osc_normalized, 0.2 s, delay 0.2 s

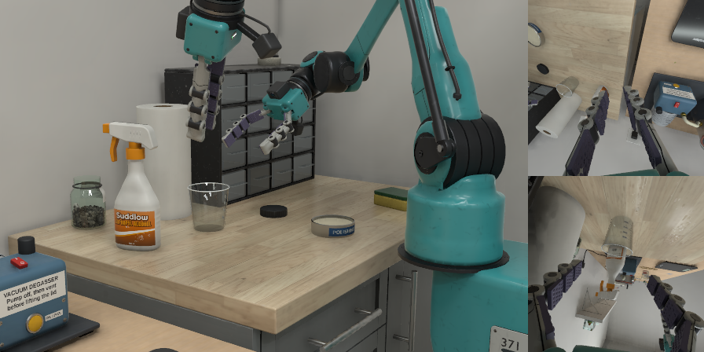R -44 -649 158, 81 -17 -56, 21 98 0, 104. L 334 -438 259, -22 -36 -91, 91 26 -32, 27. Camera 1080 198 377, -80 -57 -20, -58 81 0

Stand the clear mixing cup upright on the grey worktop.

[0.000, 0.000, 0.000, 0.000, 0.000, 0.000, -0.79, 0.000, 0.000, 0.000, 0.000, 0.000, 0.000, 0.54]
